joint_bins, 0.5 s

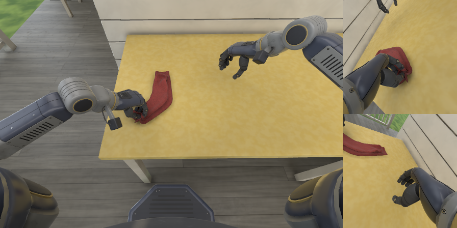R joints 60 85 -82 92 93 -58 -11, 544 -215 903, 5 5 -100, 76 65 7, 43, tips 15 18 125, 21 76 125, 4 76 126, -12 77 121, -28 78 109. L joints 66 67 -95 121 64 -58 6, 404 121 816, 3 -3 -100, -66 75 -4, 0, tips 19 -45 121, 27 -58 125, 4 -55 123, -13 -54 122, -27 -56 109. Torso joints 466. Base. Head 0 58. Camera 101 0 1312, 53 0 -85, 0 -100 0

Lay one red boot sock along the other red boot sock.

128 128 128 128 128 128 128 116 128 128 128 128 128 128 128 128 128 128 128 128 128 128 128 126 128 129 127 128 128 129 0 128 126 127 128 130 128 129 130 128 128 131 128 128 130 128 128 128 128 128 128 128
